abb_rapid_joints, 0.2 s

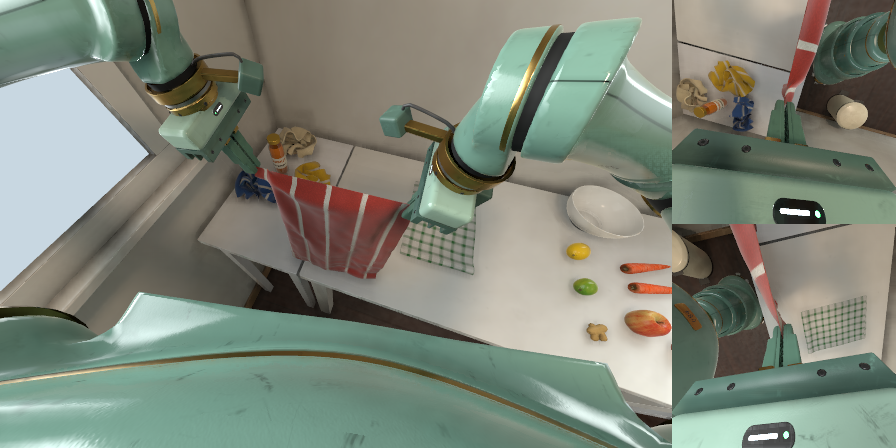R joints 81 30 -66 138 131 -132 71, 314 -80 393, 18 13 -97, 97 -19 16, 2. L joints 99 59 -81 132 130 -103 5, 358 190 411, 11 -20 -97, -97 17 -15, 2. Torso joints 420. Base. Head 8 60. Camera 106 10 686, 50 7 -87, 14 -99 0
T_ROB_R: MoveAbsJ [81.3,30.5,-66.3,137.5,131.1,-131.8,70.6], vmax, fine, tool0;
T_ROB_R: g_MoveTo 1.9;
T_ROB_L: MoveAbsJ [98.5,59.4,-80.6,131.6,130.4,-103.3,5.0], vmax, fine, tool0;
T_ROB_L: g_MoveTo 2.3;
Set_torso [420.4];
Set_base [0.0,0.0,0.0];
Set_head [8.0,59.9];

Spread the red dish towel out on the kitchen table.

T_ROB_R: MoveAbsJ [77.4,31.2,-65.3,135.1,129.4,-132.3,67.0], vmax, fine, tool0;
T_ROB_R: g_MoveTo 0.0;
T_ROB_L: MoveAbsJ [96.6,57.7,-81.4,128.6,129.1,-103.1,3.3], vmax, fine, tool0;
T_ROB_L: g_MoveTo 0.0;
Set_torso [419.1];
